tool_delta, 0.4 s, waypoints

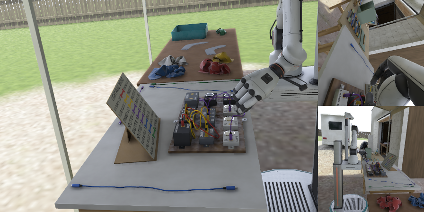R 261 533 1221, -60 76 24, -55 -18 -81, 10, tips 25 44 154, 25 89 157, 9 61 105, -14 58 93, -30 55 84. Base. Camera 687, -4 36 93, 99 11 0

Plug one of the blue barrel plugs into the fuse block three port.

R427487511508508531499t500500500i500499500m499500499r500500500l500500500 B500500500
